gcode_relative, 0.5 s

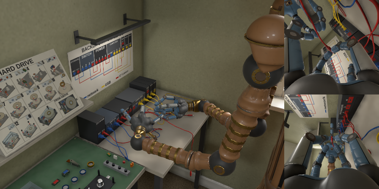R 634 -70 133, 76 65 1, -45 55 -71, 34, tips 0 -27 179, 28 0 179, 0 27 179, -27 0 179. L 689 -1 133, 43 -90 0, 0 0 -100, 3, tips 0 12 161, 116 0 177, 0 -11 161, -126 0 173. Base. Camera -12 1165 1011, 45 -74 -49, -85 -52 0

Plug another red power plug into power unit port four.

T1 G91 G1 X18.7 Y49.0 Z-2.1 A1.0 B-1.6 C-2.7 S19.5
T1 M100 (thumb) 0.0 6.4 -1.5
T1 M100 (index) -7.9 0.0 -2.9
T1 M100 (middle) 0.0 -9.0 -2.9
T1 M100 (ring) 8.4 0.0 -2.9
T2 G91 G1 X0.0 Y0.3 Z0.0 A0.0 B0.0 C0.0 S0.0
